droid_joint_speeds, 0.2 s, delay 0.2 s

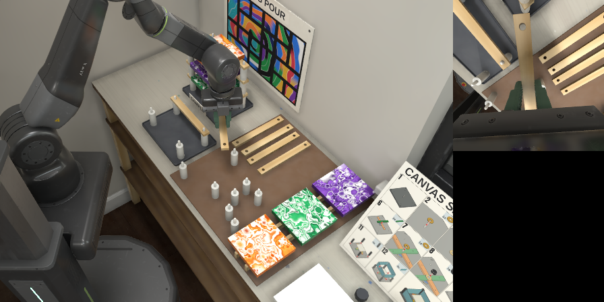R joints 57 46 90 0 44 -62, 269 -449 937, 0 -1 -100, 9 -100 1, 21. Torso joints 538. Base. Camera -627 -461 1919, 63 0 -78, 0 -100 0

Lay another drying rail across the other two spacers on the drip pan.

[-0.38, -0.10, 0.40, 0.02, -0.26, -0.39, 1.00, 0.000, 0.000, 0.000, 0.00]
